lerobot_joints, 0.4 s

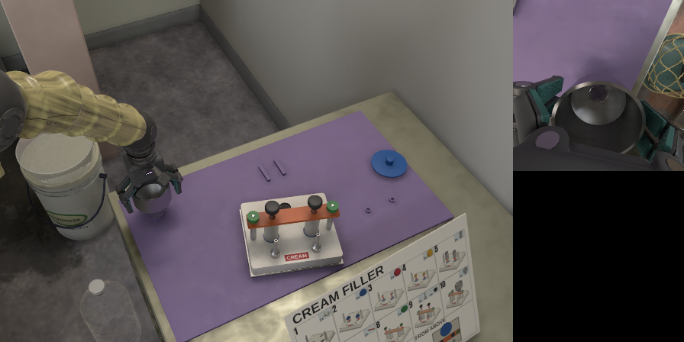R joints 144 -6 21 107 -12 -38 137, 682 3 80, 0 0 -100, -96 29 0, 111. Torso joints 521. Base. Camera 306 -736 1132, 45 45 -77, 71 -70 0
{"j1.pos": 144.5, "j2.pos": -6.3, "j3.pos": 21.0, "j4.pos": 107.3, "j5.pos": -11.8, "j6.pos": -37.9, "j7.pos": 137.0, "grip.pos": 99, "t1.pos": 521.1, "forward.pos": 0.0, "left.pos": 0.0, "turn_left.pos": 0.0}

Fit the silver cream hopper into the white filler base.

{"j1.pos": 144.3, "j2.pos": -6.3, "j3.pos": 20.9, "j4.pos": 107.2, "j5.pos": -11.8, "j6.pos": -37.7, "j7.pos": 137.0, "grip.pos": 63, "t1.pos": 521.1, "forward.pos": 0.0, "left.pos": 0.0, "turn_left.pos": 0.0}
